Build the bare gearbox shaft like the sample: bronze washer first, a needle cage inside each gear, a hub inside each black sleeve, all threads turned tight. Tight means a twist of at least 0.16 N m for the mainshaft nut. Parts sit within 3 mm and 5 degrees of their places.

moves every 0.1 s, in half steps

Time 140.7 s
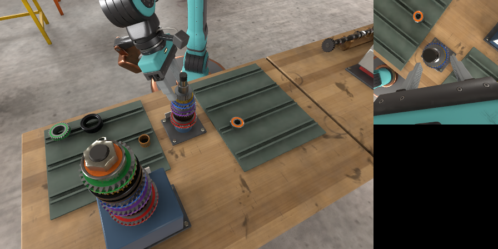C555 R495601350538592490475500403063

R366494510500502503500
R354512507500502503500
R352532502500504503500
R352548499
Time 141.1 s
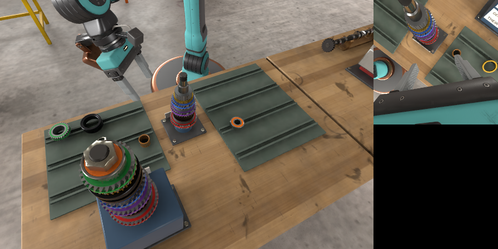C555 R472600351537592490473500404081

R356558495501504504500
R357566493
R361572489501502504500
R367574489500502503500
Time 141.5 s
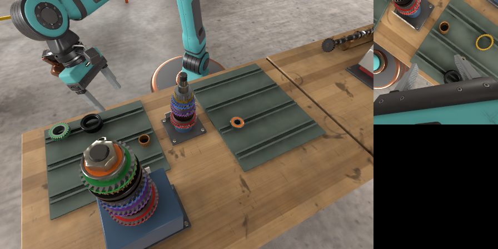C555 R444612350536593490471500404081

R387572489500502503500
R412564492500502503500
R448546496
R473526499
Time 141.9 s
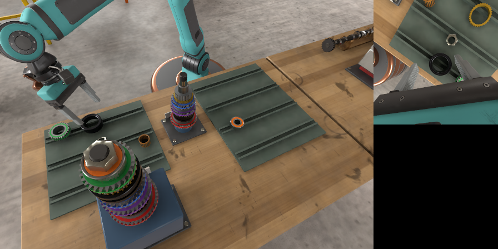C555 R427624348535593490471500404081

hold
hold
R503498503
hold
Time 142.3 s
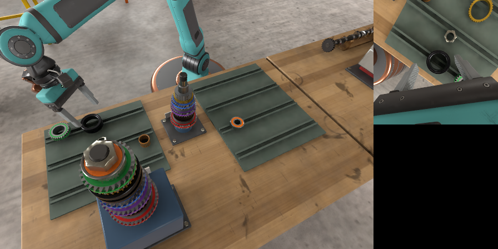C555 R425626348535593489470500404081

hold
R499518501
R497538500
R497556500
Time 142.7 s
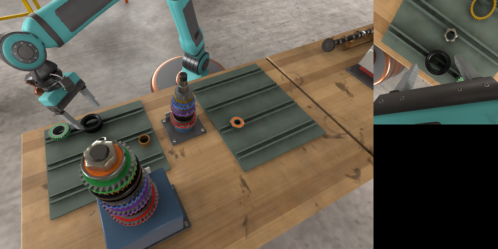C555 R425629348534593489470500404081

R500554500
R500542503
R500530503
R500514503
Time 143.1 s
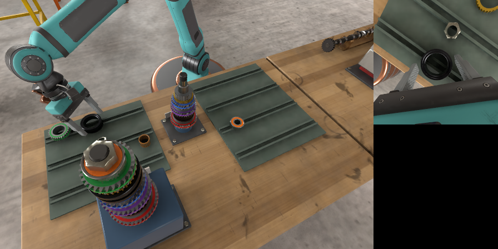C555 R425638348535593489470500404081

hold
hold
hold
R501498501500500500492
hold
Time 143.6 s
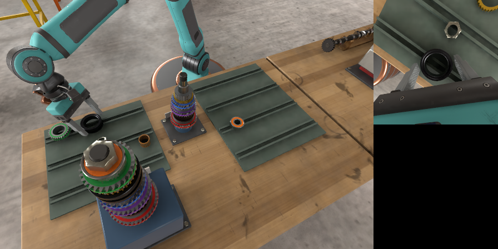C555 R425638348534593489470500404078

R501498501500500500492
hold
R501496504500500500492
hold
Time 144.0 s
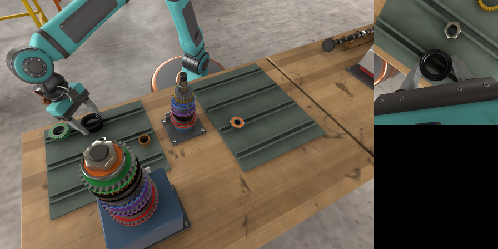C555 R425639347535593490470500404066

R500496503500500500492
hold
R503482503
R507456501
R518422501
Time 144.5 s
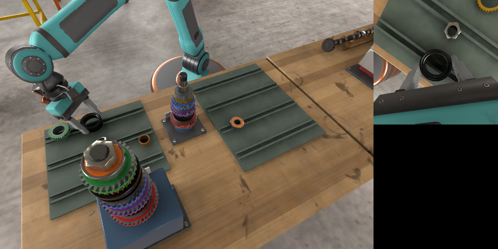C555 R425637347535593490470500405065

R535396501
R559380503
R582376503
R602380503500498500500
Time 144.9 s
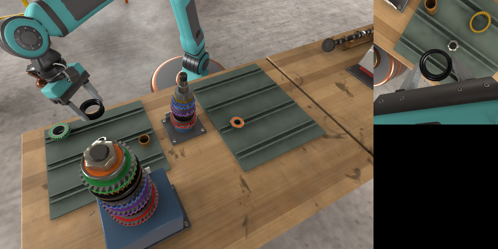C555 R434618347534593490470500405065

R613386503499496499500
R622394503
R626398504499496499500
R630402505
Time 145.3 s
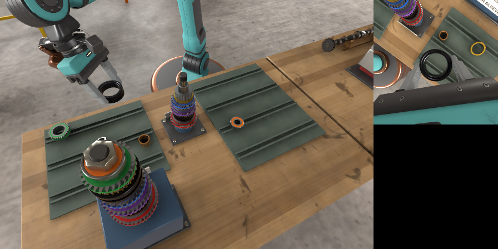C555 R454599347534593490472500404065

R634408507
R637416507500498500500
R643424507
R639442508
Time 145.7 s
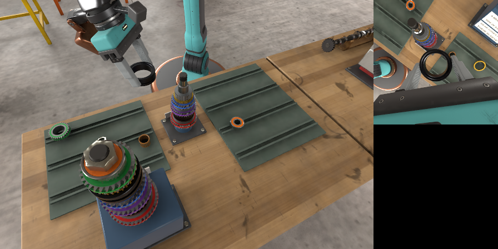C555 R478585348534594491473500404065

R630462508500498497500
R605482508
R576496505
R547502504
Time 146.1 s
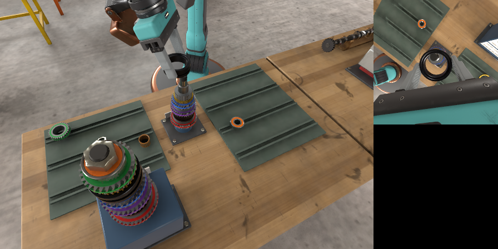C555 R497580349535593491474500403065

hold
hold
hold
hold
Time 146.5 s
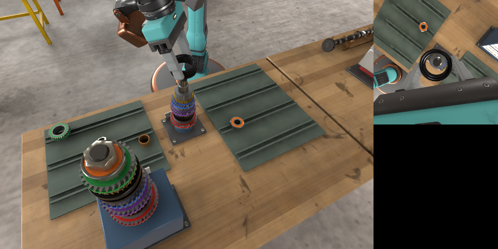C555 R500581349535593491474500403065

R501514504499500496500
R500532506497498492500
R500552506
R499558504
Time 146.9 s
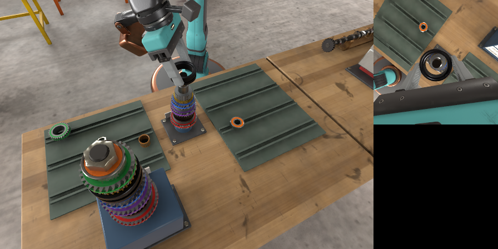C555 R500588349539592490475500403065

R503560503499500499500
R503558503
R501552504
R500544503
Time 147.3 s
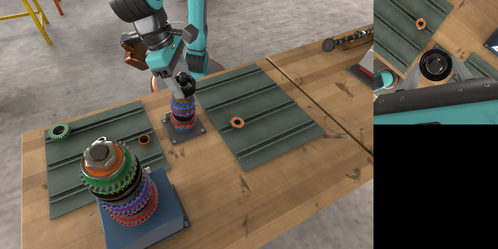C555 R500597349539591490475500403065

R500536503
R500528503
R501516504
hold
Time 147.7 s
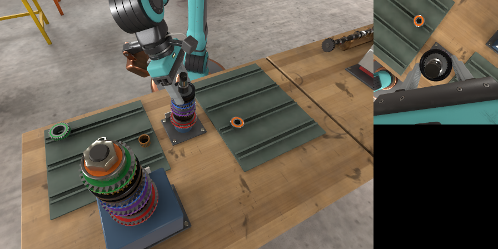C555 R500603349539591490475500403065

hold
R500500503500500500516
hold
hold
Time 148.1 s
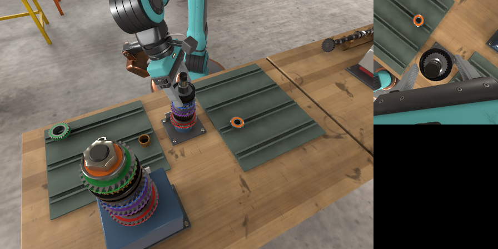C555 R500603349539592490475500403081

R503498503
R500496503
R483488506
R460478506
R429472500499502501500
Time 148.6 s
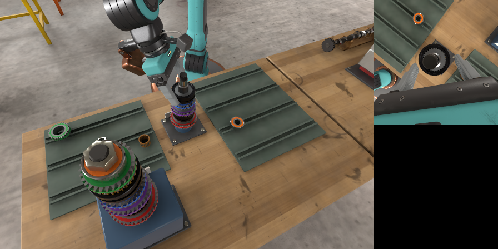C555 R496601349539591490475500403081

R405476488497506503492
R384490466494508503500
R371510445494510503494
R368530425492512503500
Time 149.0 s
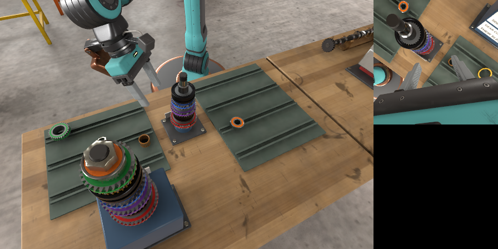C555 R476601343537592485470497405068

R375544413492514506500
R385554406490514504500
R394560400492514506500
R399570397492512506500
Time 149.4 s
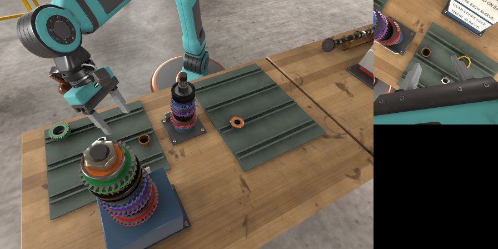C555 R455611326533592478463492408068

R408576400492512506500
R423576413493510504500
R442570431494508503500
R467552456
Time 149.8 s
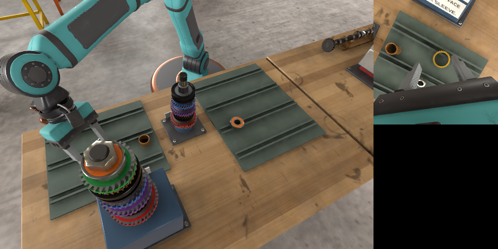C555 R442624311530592473458488410068

R486532477
R497512494
hold
hold
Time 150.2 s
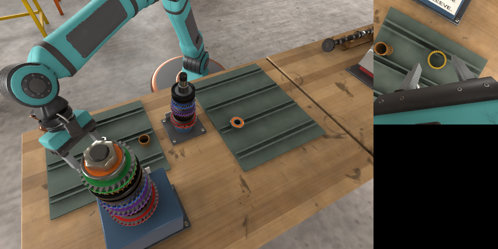C555 R440627309530591473458487410068

hold
R504516499
R508536494
R510554493
R508554491
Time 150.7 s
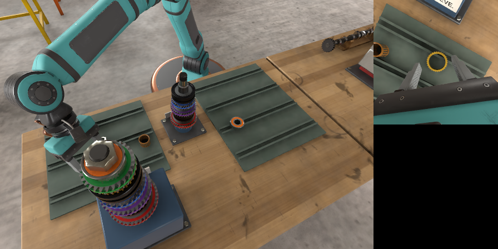C555 R441633308530591473458487410068

R504542496
R503528497
R503512500
hold
